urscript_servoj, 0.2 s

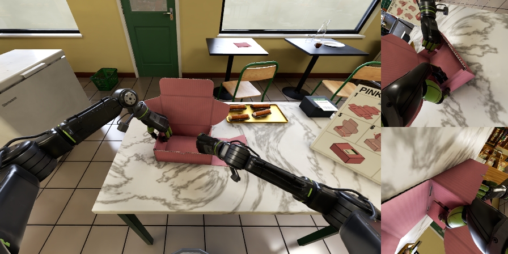R joints 42 35 -63 110 15 -48 -48, 553 -70 50, 92 -15 -36, 3 95 -32, 0, tips 17 38 124, 17 51 125, 7 45 63, -10 43 56, -22 41 51. L joints 69 35 -67 78 93 -73 -61, 543 139 61, 15 9 -99, 6 99 10, 14, tips 16 -36 122, 23 -67 124, 6 -63 123, -10 -42 58, -22 -41 53. Torso joints 374. Base. Camera 102 2 547, 73 1 -69, 1 -100 0
servoj([0.7360, 0.6138, -1.0956, 1.9158, 0.2537, -0.8300, -0.8403]) # right
rq_move(255) # right
set_thumb([0.017, 0.038, 0.124]) # right
set_index([0.017, 0.051, 0.125]) # right
set_middle([0.007, 0.045, 0.063]) # right
set_ring([-0.010, 0.043, 0.056]) # right
set_little([-0.022, 0.041, 0.051]) # right
servoj([1.1986, 0.6162, -1.1660, 1.3563, 1.6261, -1.2724, -1.0598]) # left
rq_move(218) # left
set_thumb([0.016, -0.036, 0.122]) # left
set_index([0.023, -0.067, 0.124]) # left
set_middle([0.006, -0.063, 0.123]) # left
set_ring([-0.010, -0.042, 0.058]) # left
set_little([-0.022, -0.041, 0.053]) # left
set_torso([0.374])
set_base([0.000, 0.000, 0.0000])

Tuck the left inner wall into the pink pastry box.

servoj([0.7016, 0.6078, -1.0972, 1.9040, 0.1869, -0.8020, -0.8302]) # right
set_thumb([0.018, 0.067, 0.110]) # right
set_index([0.023, 0.022, 0.110]) # right
set_middle([0.007, 0.045, 0.064]) # right
set_ring([-0.011, 0.042, 0.056]) # right
set_little([-0.021, 0.041, 0.051]) # right
servoj([1.1978, 0.6137, -1.1745, 1.3469, 1.6191, -1.2720, -1.0654]) # left
rq_move(255) # left
set_thumb([0.018, -0.053, 0.116]) # left
set_index([0.023, -0.063, 0.123]) # left
set_middle([0.006, -0.053, 0.120]) # left
set_little([-0.021, -0.041, 0.053]) # left
set_base([0.000, 0.000, 0.0002])
